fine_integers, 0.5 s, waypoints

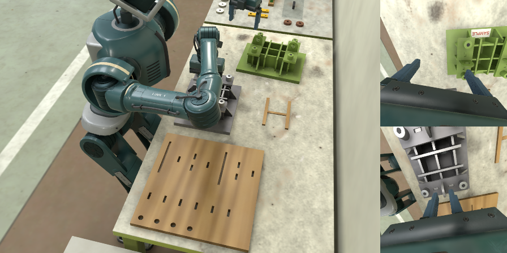R 298 0 1000, 1 0 -100, 100 0 1, 26. L 360 440 1019, -1 1 -100, 93 -36 -1, 110. Base. Camera 500 -1037 1875, -17 68 -71, 97 25 0
29820,-29,100031,22163,22201,103,2578,35953,43978,101941,-25843,-17699,16,11000,0,0,0

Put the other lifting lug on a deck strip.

28626,2500,110542,22186,22220,121,2578,35959,43952,101957,-25842,-17699,17,11000,-11,-3,-1
